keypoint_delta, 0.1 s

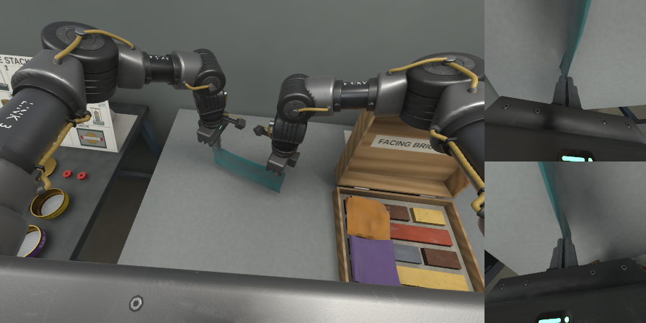R 110 617 358, -1 100 -1, 46 1 89, 2. L -86 617 457, 0 100 -1, -46 -1 -89, 2. Base. Head 4 57. Camera 778, 0 84 54, 100 0 0

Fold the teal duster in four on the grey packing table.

R501500501502500505498500497 L502500504502500504498500496 B500500500 E501501
